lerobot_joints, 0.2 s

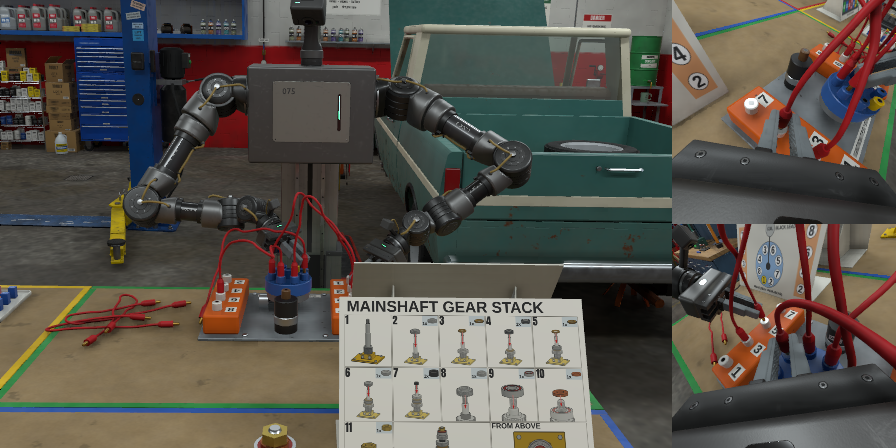R joints 28 35 -91 128 34 -46 -156, 397 -24 149, 64 62 -44, 70 -72 0, 15. L joints 59 49 -111 115 8 -16 -123, 452 115 114, 42 -74 -52, -87 -49 1, 15. Torso joints 922. Base. Camera 2073 -21 697, -96 5 -26, 4 100 2
{"right_j1.pos": 28.0, "right_j2.pos": 35.1, "right_j3.pos": -91.4, "right_j4.pos": 128.2, "right_j5.pos": 33.5, "right_j6.pos": -46.2, "right_j7.pos": -156.4, "right_grip.pos": 14, "left_j1.pos": 58.7, "left_j2.pos": 49.3, "left_j3.pos": -111.3, "left_j4.pos": 115.4, "left_j5.pos": 8.1, "left_j6.pos": -16.4, "left_j7.pos": -122.8, "left_grip.pos": 14, "t1.pos": 922.4, "forward.pos": 0.0, "left.pos": 0.0, "turn_left.pos": 0.0}

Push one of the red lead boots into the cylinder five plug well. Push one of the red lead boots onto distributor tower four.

{"right_j1.pos": 27.9, "right_j2.pos": 34.9, "right_j3.pos": -91.9, "right_j4.pos": 126.9, "right_j5.pos": 33.6, "right_j6.pos": -45.1, "right_j7.pos": -156.0, "right_grip.pos": 0, "left_j1.pos": 58.1, "left_j2.pos": 48.8, "left_j3.pos": -111.4, "left_j4.pos": 114.3, "left_j5.pos": 8.6, "left_j6.pos": -15.8, "left_j7.pos": -123.2, "left_grip.pos": 0, "t1.pos": 922.3, "forward.pos": -0.1, "left.pos": 0.0, "turn_left.pos": 0.0}
